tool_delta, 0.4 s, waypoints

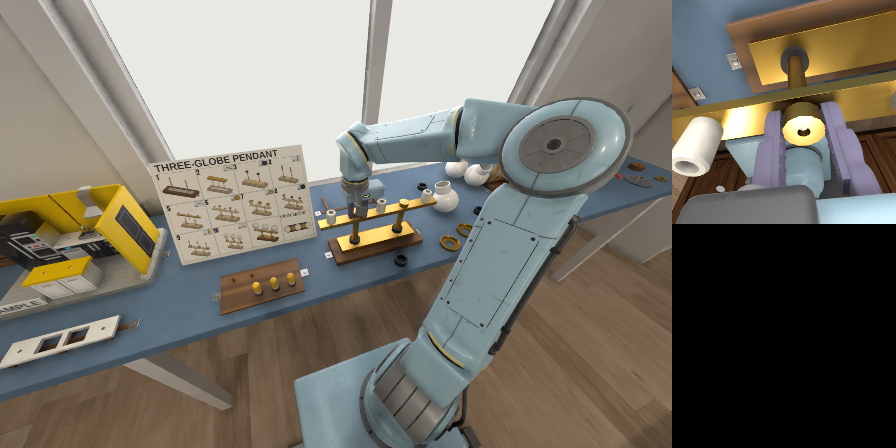R 46 412 476, 0 100 0, 94 0 33, 26. Base. Camera 1429, 0 69 72, 100 0 0

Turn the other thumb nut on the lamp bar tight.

R510505500500500605482 B500500500
